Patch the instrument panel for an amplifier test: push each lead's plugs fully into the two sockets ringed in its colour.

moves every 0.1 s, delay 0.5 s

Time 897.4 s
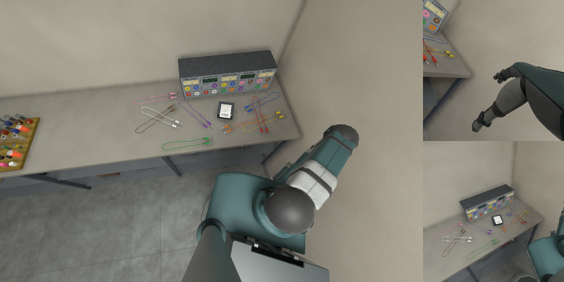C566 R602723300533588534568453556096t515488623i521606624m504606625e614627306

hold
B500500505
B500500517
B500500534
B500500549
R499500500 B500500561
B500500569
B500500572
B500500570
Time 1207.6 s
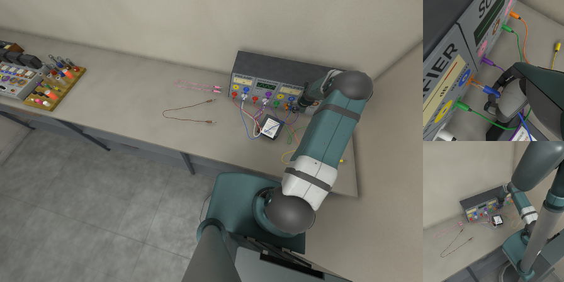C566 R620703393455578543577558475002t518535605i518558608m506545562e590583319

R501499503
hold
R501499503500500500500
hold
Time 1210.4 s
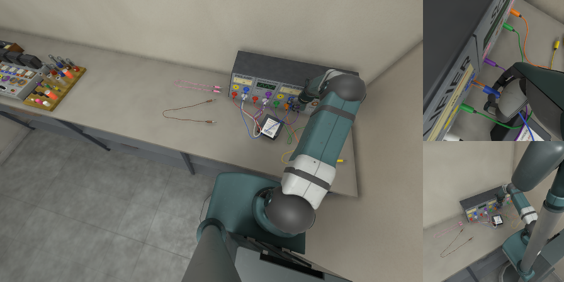C566 R621703395454578542574560469002t518534606i518557608m506545562e590587320

hold
R500499501503499498500
R501498502507497496500
R501497502508496495500
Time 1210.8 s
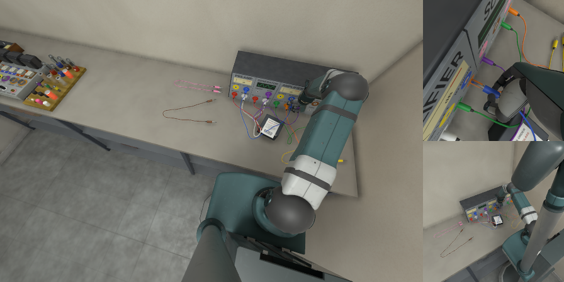C566 R620703394454578542574560469002t519534606i518557608m506545562e590585320

R501497502508497495500
R501498503505498497500
R501500504
R501500505
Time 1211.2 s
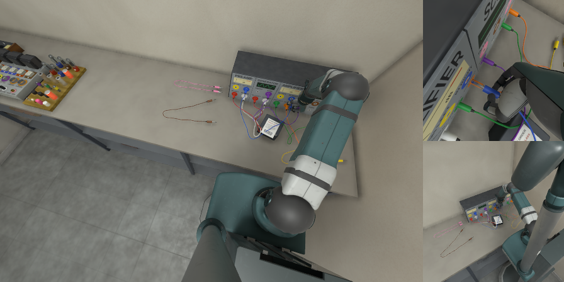C566 R621702394455578543576559472002t519534606i518557608m506545562e590585320

R501500505
R501499504
hold
hold
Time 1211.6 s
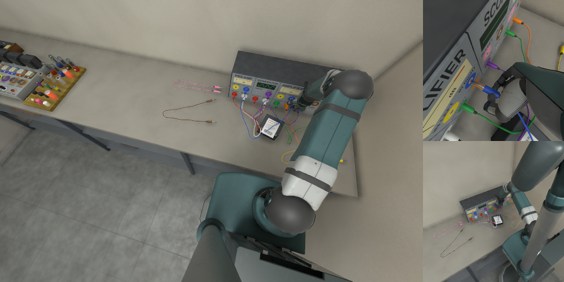C566 R621701395458577548580557480002t519534606i518557608m506545562e590582319

R500499497
R498499492
R498500493500500500500
hold
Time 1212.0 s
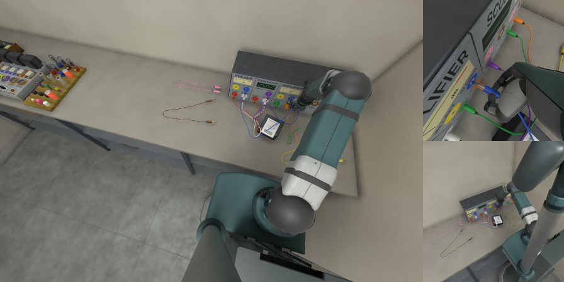C566 R621702397458577548580557480002t518534605i518558608m506545562e590583320

hold
hold
hold
hold
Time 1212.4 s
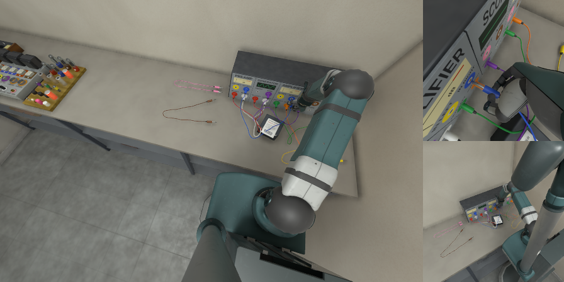C566 R621702394458577549580557480002t519534606i518557608m506545562e590581319

hold
R500504502497500502500
R501508503495500503500
R501508504496500502500
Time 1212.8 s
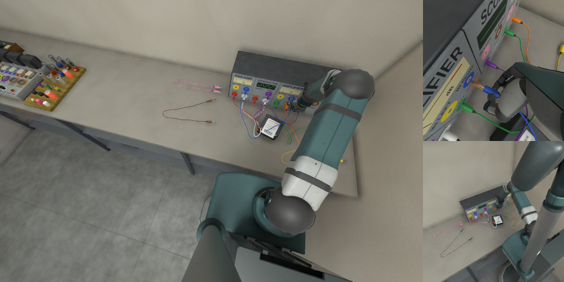C566 R621702394458577549580557480002t519534606i518557608m506545562e590581319

R502503504
R501500504
R501499505
hold
hold
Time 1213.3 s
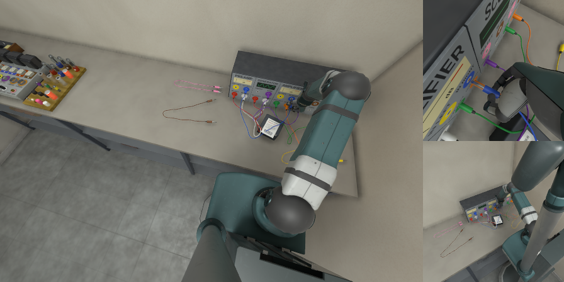C566 R621704395456578545579558477002t519534606i518557608m506545562e590584319

R499499498
R498499493
R498500492
hold
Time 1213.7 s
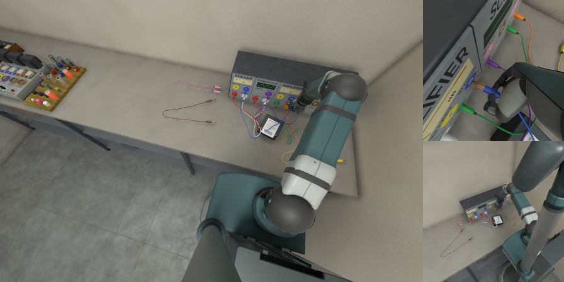C566 R621704396456578545578558477002t518534605i518558608m506545562e590586321

hold
hold
R498497503
R497495505
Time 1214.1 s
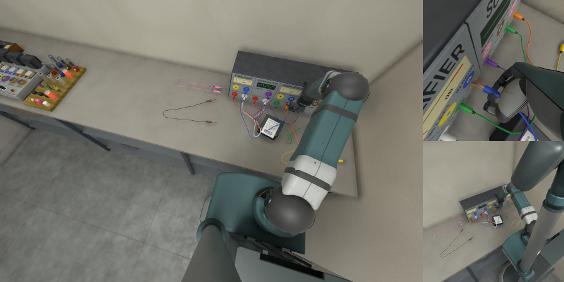C566 R621704394456578545578558477002t519534606i518557608m506545562e590584320

R498496505
R500498505500500500500
R501500505
R501500505
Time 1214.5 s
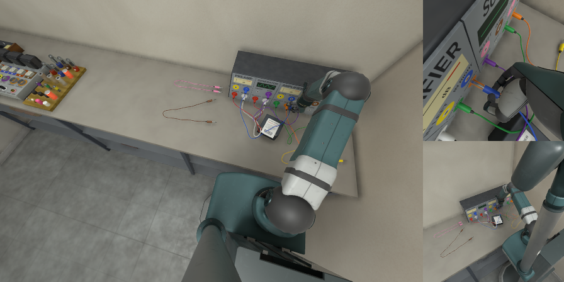C566 R621704394456578545578558477002t519534606i518557608m506545562e590584319

hold
hold
hold
R500500497
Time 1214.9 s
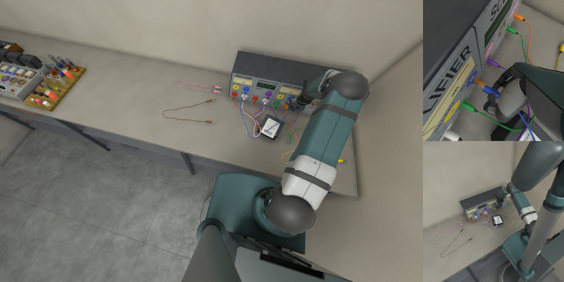C566 R620703396456578545578558477002t519534606i518557608m506545562e589584320

R498499492
R498500493
Rt501514493i504484489
R500500499
hold
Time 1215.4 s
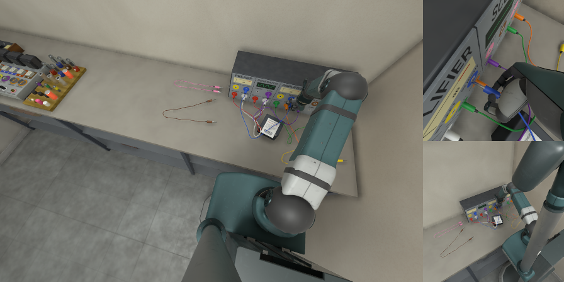C566 R620703397456578545578558477002t518534605i518558608m506545562e589585320

R501500500
R505499500
R508499501501501499500
R507500503
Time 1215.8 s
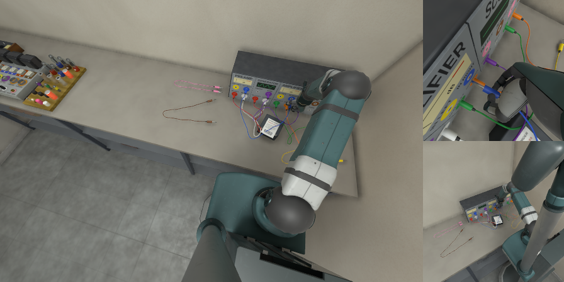C566 R620703394456578545578558477002t519534606i518557608m506545562e589583320

R504500504500500500500
R502500505
R501500505
hold
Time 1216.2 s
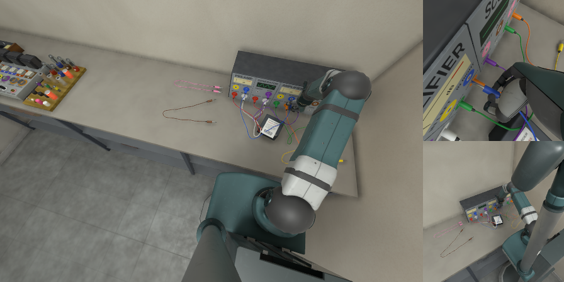C566 R620703394456578545578558477002t518534606i518557608m506545562e590583319

R501499503
hold
hold
R499499497
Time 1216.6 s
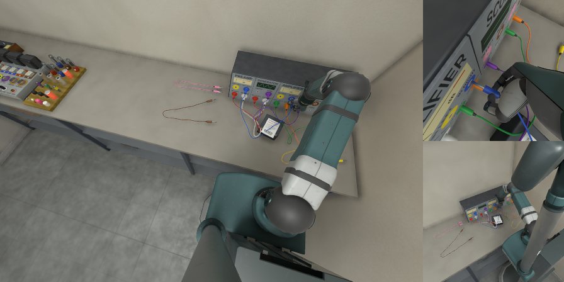C566 R622703396456578545578558477002t518534606i518557608m506545562e590585320

R498500492
R498501492
hold
hold
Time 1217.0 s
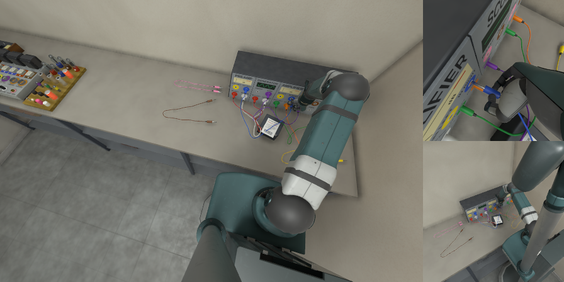C566 R622703396456578546578558477002t517534605i518557608m506545562e591585320

hold
R498499503499500501500
R497498505498500502500
R499498506498500501500
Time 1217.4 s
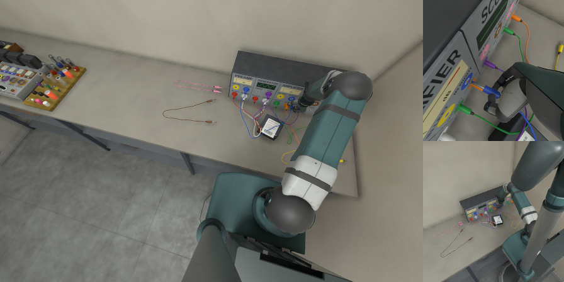C566 R622703394456578546579558477002t518534606i518557608m506545562e590583319

R500500505
R501500505
R501500504
hold
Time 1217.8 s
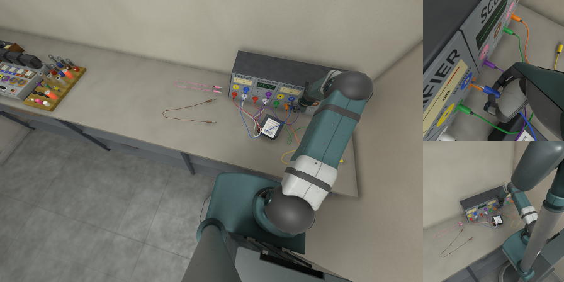C566 R621702394456578545578558476002t518534606i518557608m506545562e590584319

R500500501
hold
hold
R501500503t501517491i504482487
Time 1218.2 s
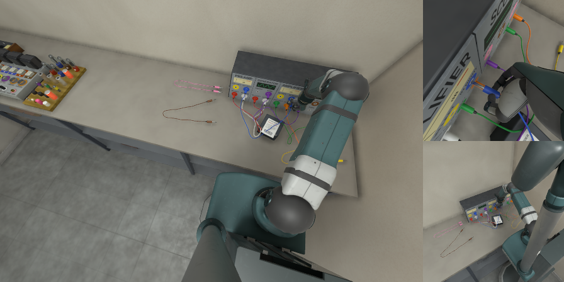C566 R621702396455578544578558476002t518534606i518557608m506545562e590585320

R502500505t502518490i505481486
R502500506
R501500507
R501500507
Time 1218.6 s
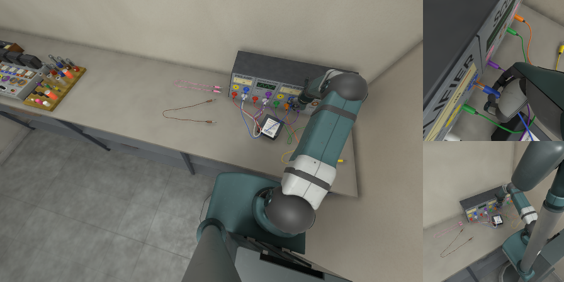C566 R621702397455578544578558476002t518534606i518557608m506545562e590586320

R502499507i504481487
R502499505
hold
hold
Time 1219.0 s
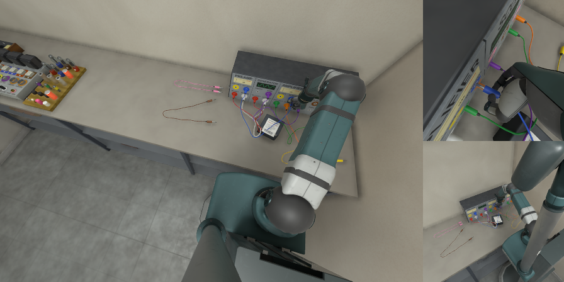C566 R622702399455578544578558476002t518534605i518557607m506545562e590587321

R500500501t501510495i502488493
R499500500t500501500i500498500
Rt500498500i499502500
R500499499500500500500t499496500i499503500
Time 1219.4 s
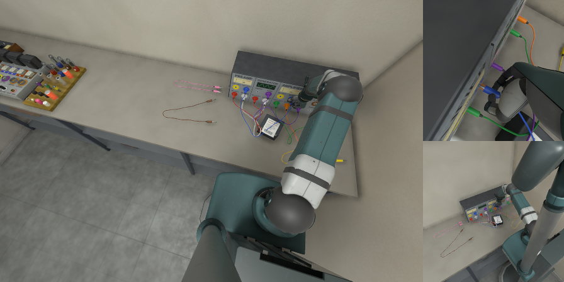C566 R623702400455578544577558476002t518535605i519557607m506545562e590589321

R499500495499501501500
R498499490498503502500
R497499487498504502500t500501500
R497499487498504502500i499501500m500499503
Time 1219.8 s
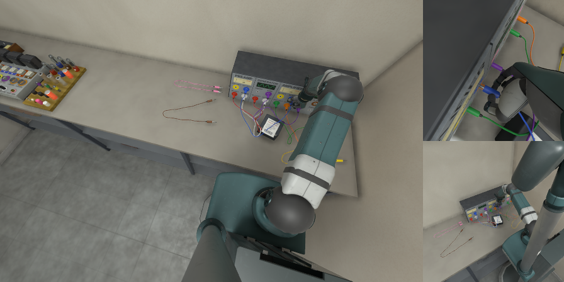C566 R622702400455578544577558476003t518534606i519559608m506545562e590589321

Rm500499504
R500499498499501501500m500499506
Ri500501500m500500506
Rt500500501m500500506
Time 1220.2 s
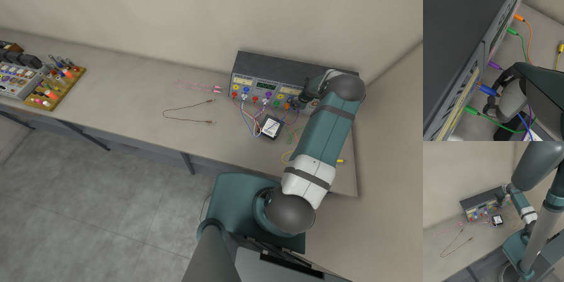C566 R622702397455578544575559472008t517530606i519561608m506545562e590586320

Rt500504501i500495500m500499506
hold
Rt500504500
Ri501494500
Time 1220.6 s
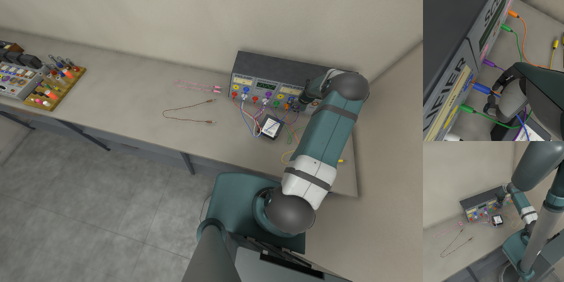C566 R621702395455578544574560469007t517532606i518562608m506544568e590585320

hold
Rt501502500i501495500
Rt500500499i500498498
Rt501506496i501492495m500500498
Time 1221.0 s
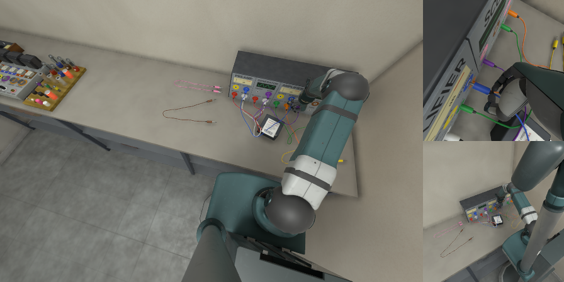C566 R621702395455578544574560469001t517535607i518558608m506543574e590585320

R500500500t501511493i502488492m500500497
Rt502512493i503488492m500500497
Rm500500497
R501500503t501509495i501491495m500500497
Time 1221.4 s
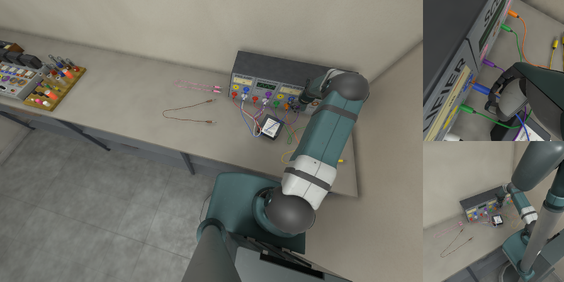C566 R621702395455578544574560469000t518536607i519554609m506543574e590585320

R502501505t501507496i501493496m500500497
R503500508t501509496i501491495m500500497
R503499511t501510495i499490494m500500497
R502499511t503511494i502489494m500500497
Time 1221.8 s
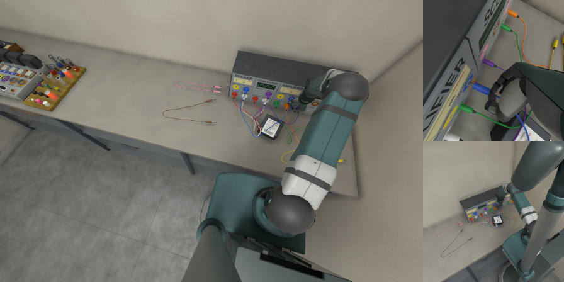C566 R621702395455578544574560469000t517537606i519553607m506543571e590585320

R503500512t504513493i503488493m500500497
R503500513
R503499513m500501498
hold
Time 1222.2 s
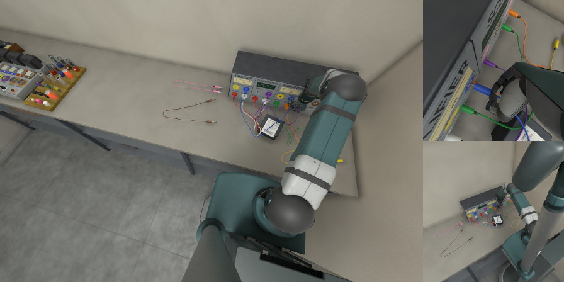C566 R622702396455578544574560469000t516537606i519552607m506543567e590586321

hold
R502500507m500501499
R501500504t503508496i501494496m500500502
R500500502t502499500i499505499m500499504
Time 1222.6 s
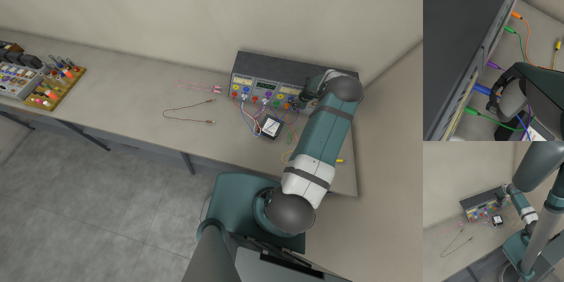C566 R623702399455578544574560469000t516537606i519552607m506543564e591589322

R500500500t502492501i498513500m500499509
R500500499500500500500t502490503i498514501m500500506
R500499496t502489503m500500503
R502493492500501500500t501495500i500504500m500500502
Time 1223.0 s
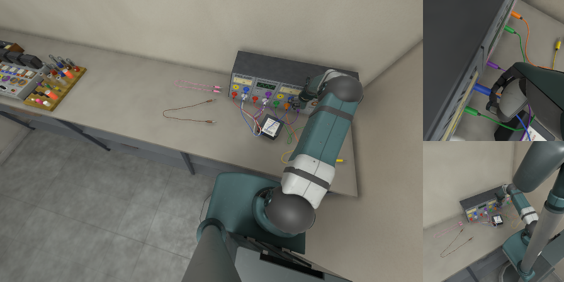C566 R623702399455578544574560469000t516537606i519552607m506545563e591589322

R505489489500502500500t500499499m500500504
R504491492t499501498i500499500
hold
hold
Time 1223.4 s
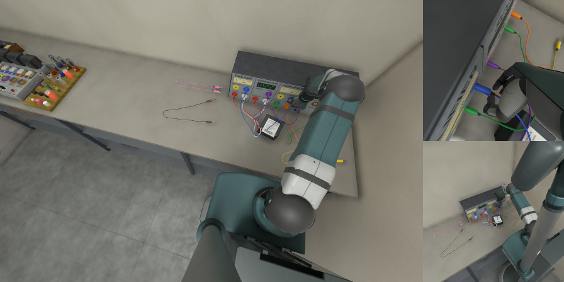C566 R622702398455578544574560469010t517530607i518565608m506544571e590588321

hold
R504499494500501500500
R509498487500502500500t500501500
R514500483500504500500
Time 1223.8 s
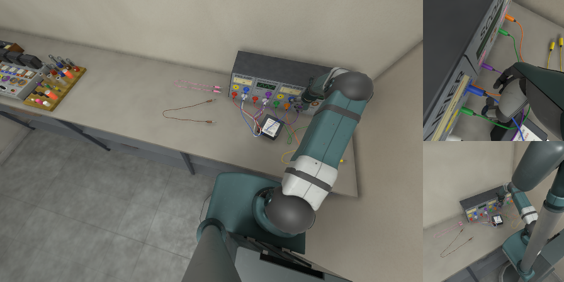C566 R624698395456578545573560468013t517527607i518566608m506543574e591583319

R516504480
R519507478501498498500
R521508477502492495500
R521507478502487494500
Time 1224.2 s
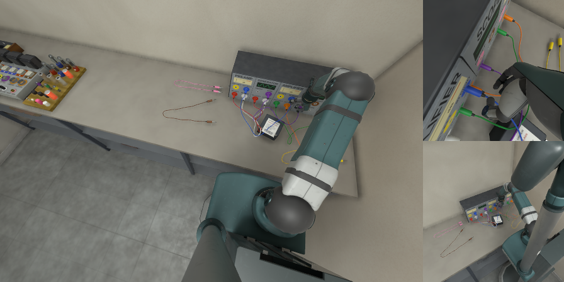C566 R625698393457578545573560467013t517527606i517566608m506544574e591583318

R519506481501484493500
R518506483501483492500
R517506482501483491500
R517506482501483491500
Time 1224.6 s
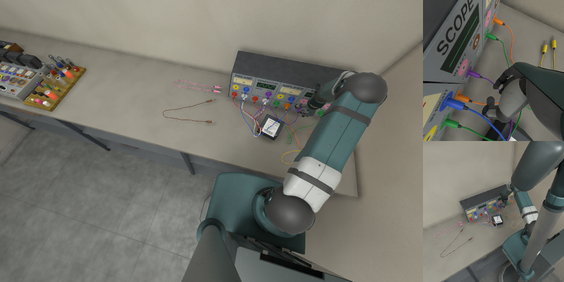C566 R632700385458578546574558467012t517528606i517566608m506544574e595581315

R517506482500484491500
R517506483500484491500
R516506483499484490500
R516506483499485490500
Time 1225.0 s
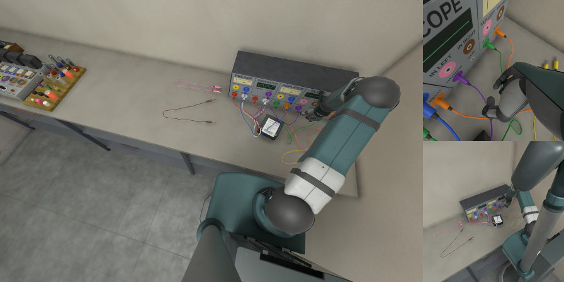C566 R640703376458582538586550487012t517528606i517566608m506544574e600580311

R516506483498485490500
R515506483498485490500
R515506483497485489500
R515506483497485489500
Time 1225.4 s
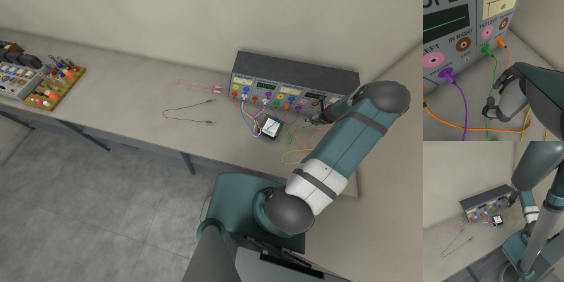C566 R647706369461588528592538509012t517528606i517566608m506544574e604580308

R515506483496485489500
R515506484496486489500
R515506483496486489500
R514506483495486489500
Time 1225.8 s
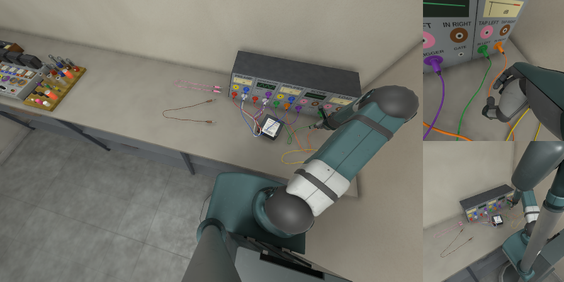C566 R654709360471594516592523531012t517528606i517566608m506544574e608581304

R514506483495486489500
R514506484495487489500
R514506484495487488500
R514506483494487488500
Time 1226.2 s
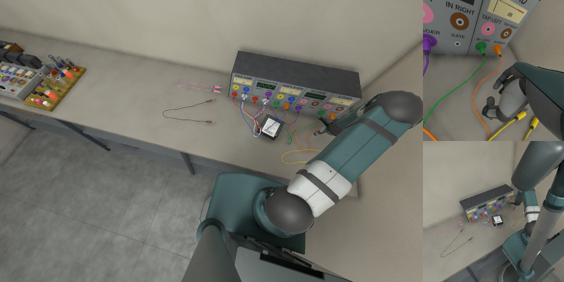C566 R660711354483598507587512547012t517528606i517566608m506544574e611582302

R513506484493487488500
R513507484493487488500
R513507483493488488500
R513507483492488488500
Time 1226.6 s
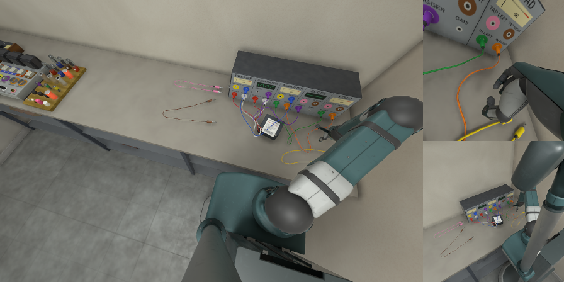C566 R667714347498600498577503564012t517528606i517566608m506544574e614584300

R513507484492488488500
R514507484492489488500
R514506484492489488500
R513507483491489488500
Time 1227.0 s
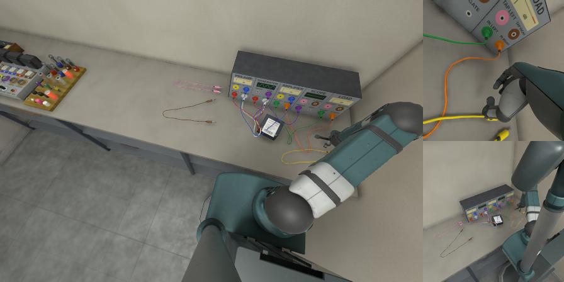C566 R673717340517598490563497577012t517528606i517566608m506544574e617586297

R512507484491490489500
R508504490494494493500
R503501496498498497500
hold
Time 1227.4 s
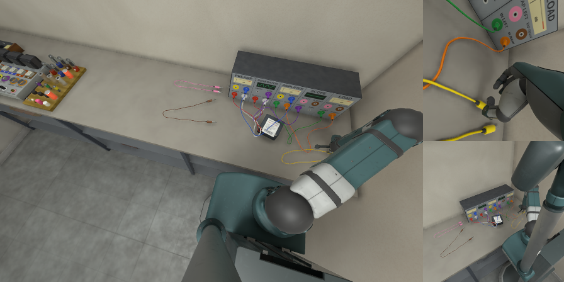C566 R680719333536592483549497587012t517528606i517566608m506544574e620590295

hold
R500507500
R499513500500501501500
R499514500
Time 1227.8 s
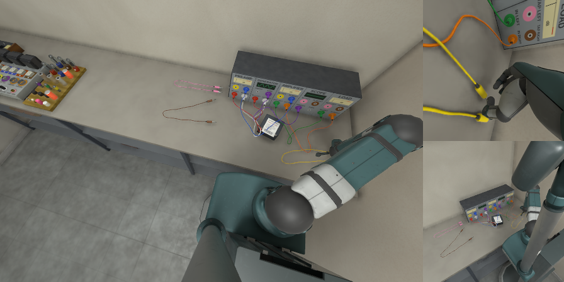C566 R684721328550584479538500593012t517528606i517566608m506544574e622593293

R499512500
R499509500
R499507500
hold
